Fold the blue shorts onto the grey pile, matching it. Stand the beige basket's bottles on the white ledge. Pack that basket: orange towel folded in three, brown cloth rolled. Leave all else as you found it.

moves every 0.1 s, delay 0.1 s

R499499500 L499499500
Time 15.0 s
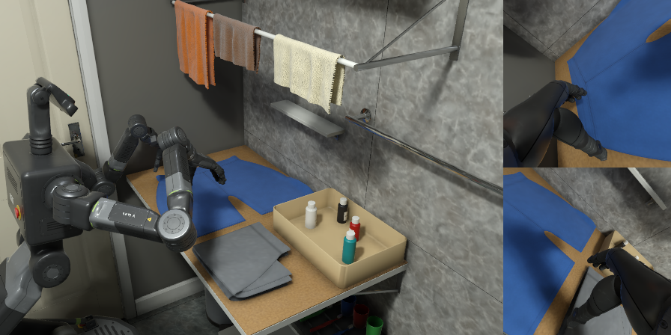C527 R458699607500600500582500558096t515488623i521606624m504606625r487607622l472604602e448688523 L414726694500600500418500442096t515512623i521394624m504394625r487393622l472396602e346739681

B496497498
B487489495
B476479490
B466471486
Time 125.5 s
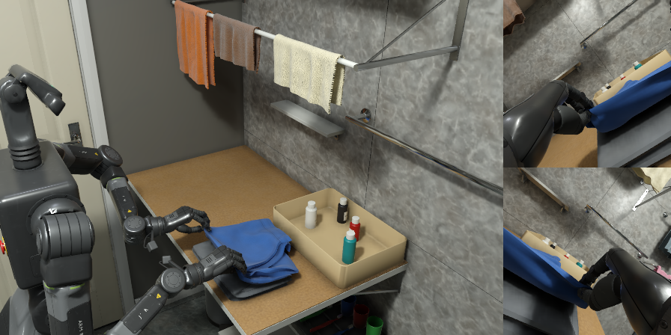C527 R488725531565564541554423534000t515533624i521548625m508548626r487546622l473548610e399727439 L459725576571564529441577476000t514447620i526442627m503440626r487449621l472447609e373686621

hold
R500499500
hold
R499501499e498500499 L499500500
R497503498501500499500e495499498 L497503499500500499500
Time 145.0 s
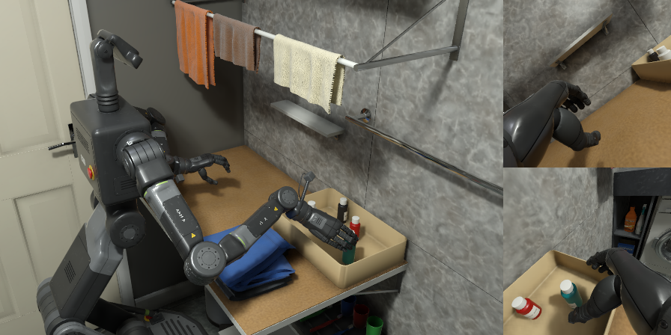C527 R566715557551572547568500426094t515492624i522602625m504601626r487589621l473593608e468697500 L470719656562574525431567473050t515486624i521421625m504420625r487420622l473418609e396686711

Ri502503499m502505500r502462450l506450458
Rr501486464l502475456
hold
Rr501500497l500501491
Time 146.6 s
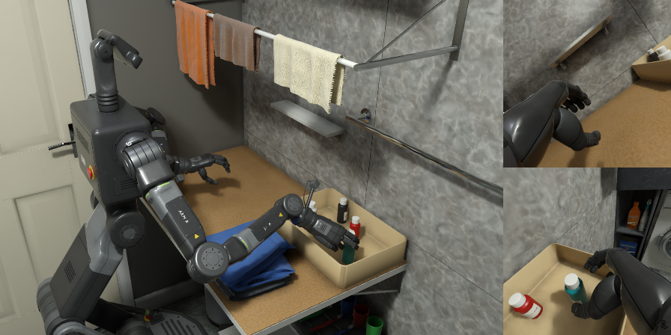C527 R570724561551572547568500426067t515506624i523588625m506588625r490540566l479539560e469702507 L470718656562574525431567473050t515486624i521421625m504420625r487420622l473418609e396686711

R505510506
R505508506
R504507506
R504505505
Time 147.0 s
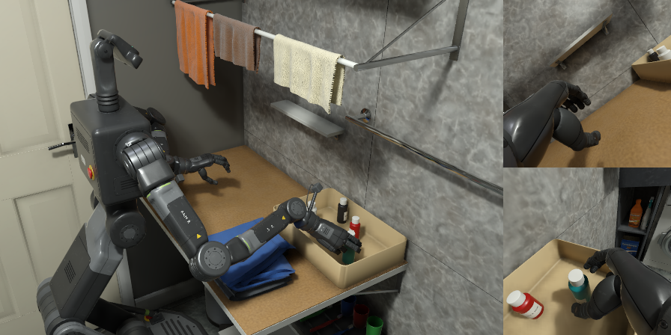C527 R573729564551572547568500426066t515506624i524587625m506588625r490540566l479539560e470704511 L470719656562574525431567473050t515486624i521421625m504420625r487420622l473418609e396686711

R503505504e503500503
hold
hold
hold
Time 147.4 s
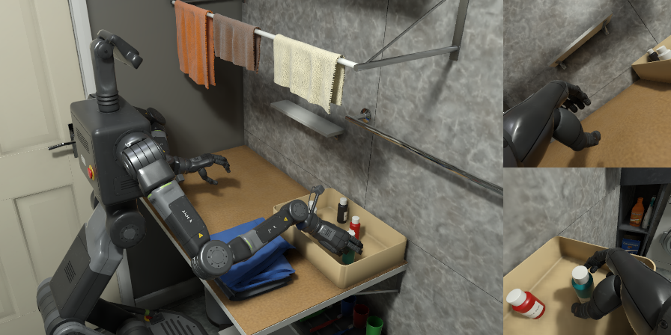C527 R575731565551572547568500426066t515506624i524587625m506588625r490540566l479539559e471704512 L470719656562574525431567473050t515486624i521421625m504420625r487420622l473418609e396686711

hold
Rt500503500i500497500m500497500
Rt500505500i500495500m500495500
Ri500495500
Rt500505500i500495500m500495500
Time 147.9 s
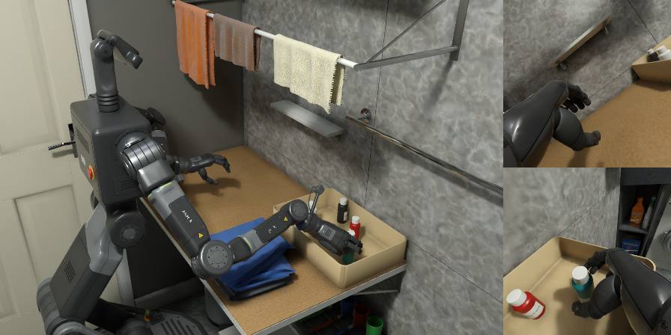C527 R575731565551572547568500426060t515509624i523584625m506584625r490540566l479539560e471704512 L470719656562574525431567473050t515486624i521421625m504420625r487420622l473418609e396686711

Rt500504500i500495500m500495500
Rt500504500i500495500m500495500
R500499501t500504500i500495500m500495500
Rt500504500i500495500m500495500
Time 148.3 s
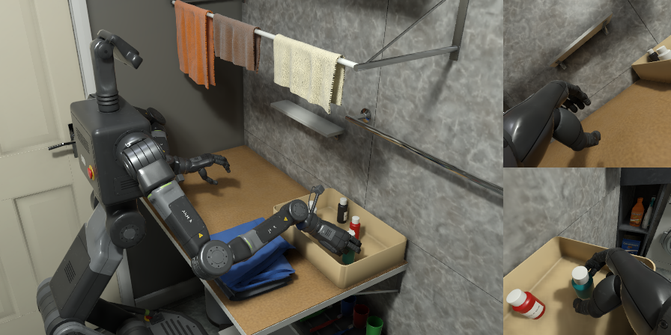C527 R575731565551572547568500426048t515515624i523577625m506578625r490540566l479539560e471704512 L470719656562574525431567473050t515486624i521421625m504420625r487420622l473418609e396686711

Rt500504500i500495500m500495500
Rt500504500i500495500m500496500
Rt500504500i500495500m500496500
Rt500504500i500495500m500496500
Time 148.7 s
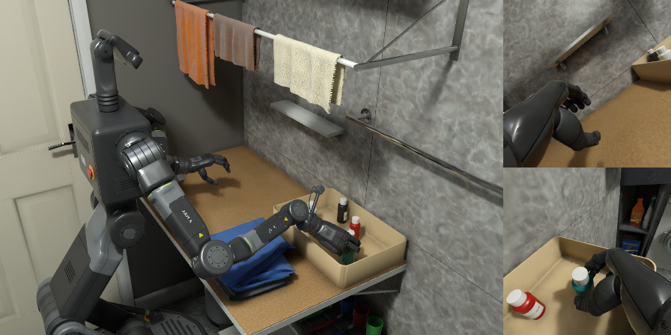C527 R575731565551572547568500426039t515519624i524572625m506573625r490540566l479539559e471704512 L470719656562574525431567473050t515486624i521421625m504420625r487420622l473418609e396686711

Rt500504500i500499500m500496500
Rt500499500i500501500m500499500
Rt500507499i500496499m500498499r500500499
Rt501515497i499491498m500494498r500500497l500500498
Rt501521495i499489497m500491497l501500497
Rr500500497
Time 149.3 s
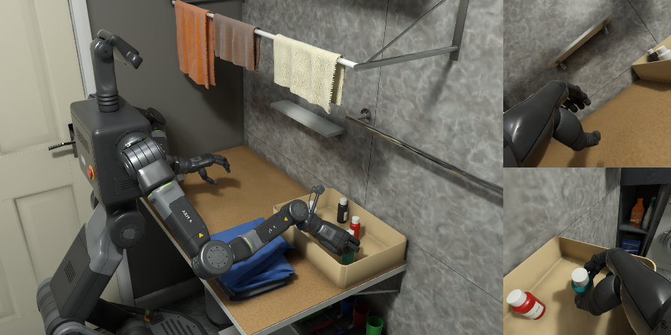C527 R575731565551572547568500426034t515521624i524570625m506571625r490540564l479539558e471704512 L470719656562574525431567473050t515486624i521421625m504420625r487420622l473418609e396686711

Rt501520495i499489497m500490497r500500497l501501497
Rr500500497
Rr500500497l500500498
Rt502520495i498489498r500500497l500500498
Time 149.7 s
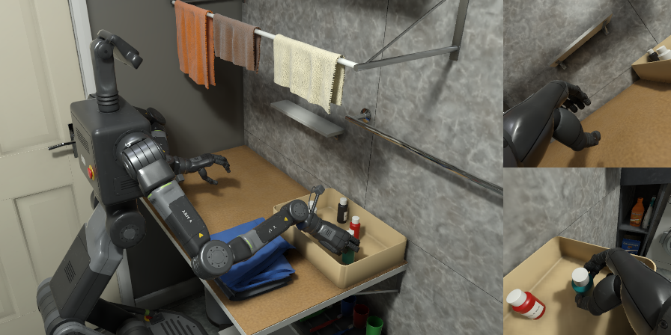C527 R575731565551572547568500426033t515522624i524570625m507570625r491540560l479539555e471704512 L470719656562574525431567473050t515486624i521421625m504420625r487420622l473418609e396686711

hold
Rr499501498l500501498
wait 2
R498484500r500501499l500501499
R496470499
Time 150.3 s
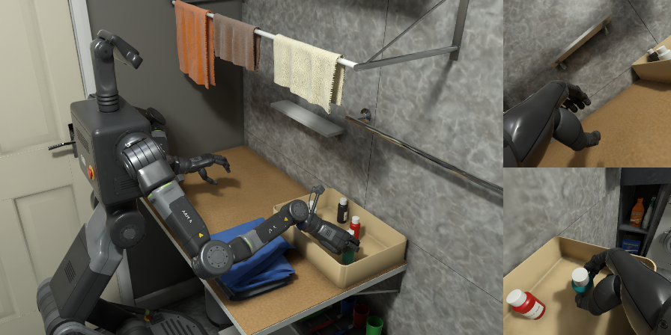C527 R575729565551572547568500426033t515522624i524570626m507570625r490541558l479541552e471704512 L470719656562574525431567473050t515486624i521421625m504420625r487420622l473418609e396686711

R495461499
R493462499501499499500r500501499l500501499
R491461499501498499500e504486487
R488459498501498499500e504484486
